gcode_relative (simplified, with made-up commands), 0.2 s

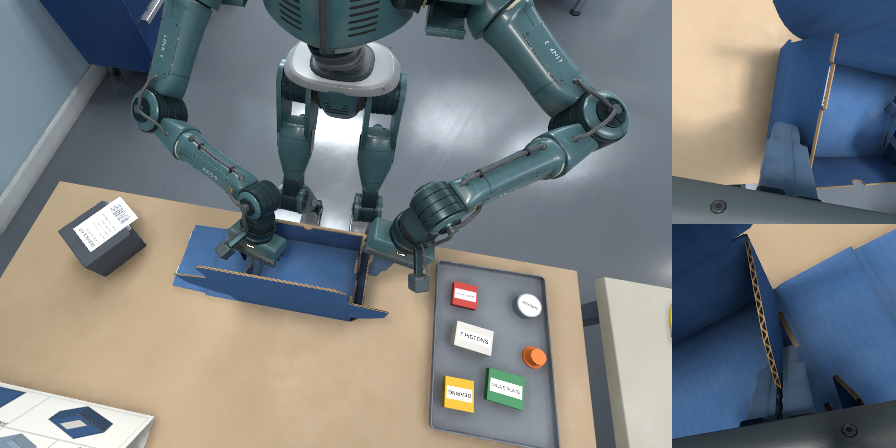R 509 -97 19, 43 -13 -89, -26 -97 2, 2. L 486 160 133, 20 -30 -93, -6 -95 30, 0. Base. Camera 688 119 757, -41 -7 -91, -18 98 1

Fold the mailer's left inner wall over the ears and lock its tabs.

T1 G91 G1 X0.0 Y0.0 Z0.0 A0.0 B0.0 C0.0 S0.0
T2 G91 G1 X-0.1 Y-12.5 Z2.0 A2.9 B-1.2 C0.8 S0.0
